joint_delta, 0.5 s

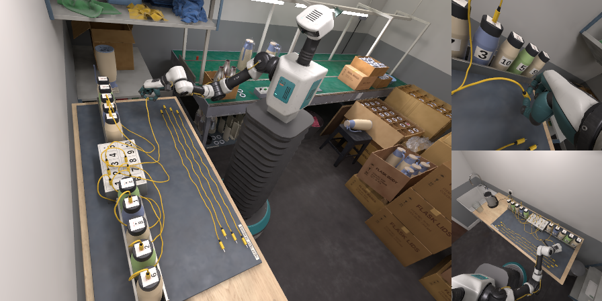R joints 17 36 101 -1 -85 48, 496 -510 150, 14 -16 -98, 64 -74 22, 1, tips 17 36 106, 18 59 107, 7 45 63, -10 43 55, -22 42 51. Torso joints 427. Base. Camera 1065 404 870, -62 -39 -68, -68 70 21

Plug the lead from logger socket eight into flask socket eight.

R571416518455518745499t501506497i501496498m500500500r500500500l501500501 B500500500
